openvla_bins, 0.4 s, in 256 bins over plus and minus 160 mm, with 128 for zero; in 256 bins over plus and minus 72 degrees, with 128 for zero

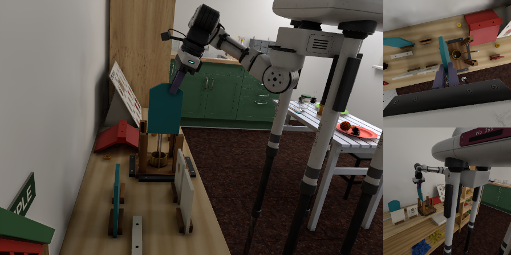R -56 -120 897, -43 83 36, -16 -46 87, 8. Base. Camera 528, 11 -93 -35

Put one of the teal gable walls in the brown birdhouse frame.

129 132 120 136 128 130 0 128 128 128
